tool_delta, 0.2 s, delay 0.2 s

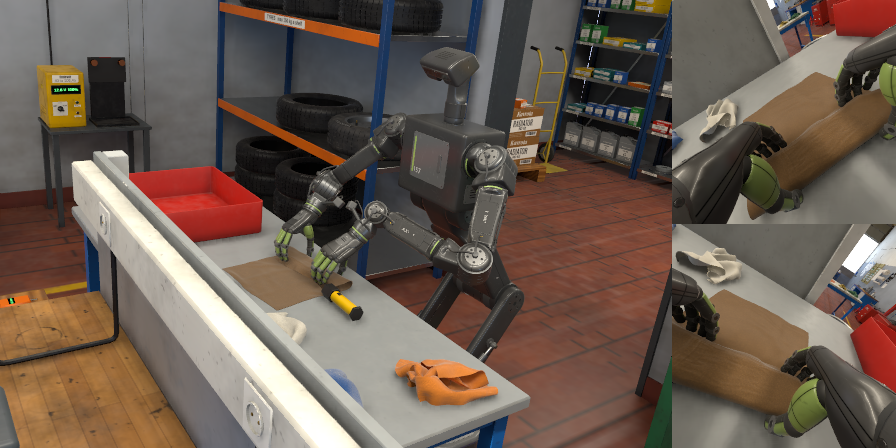R -53 800 1812, 3 98 -18, -85 -7 -53, 66, tips 15 6 124, 21 86 125, 4 89 125, -13 86 122, -28 85 110. L 41 799 1697, -14 98 12, 85 6 53, 65, tips 15 -8 124, 21 -87 125, 4 -88 125, -13 -86 122, -27 -85 110. Base. Camera 1670, 3 36 93, 100 -8 0

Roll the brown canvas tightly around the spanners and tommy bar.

R500500503501500500465t502526497i499484499m500487499r501488500l500492500 L500500503498500501482t501485499i500509500m500506500r501503500l500502500 B500500500
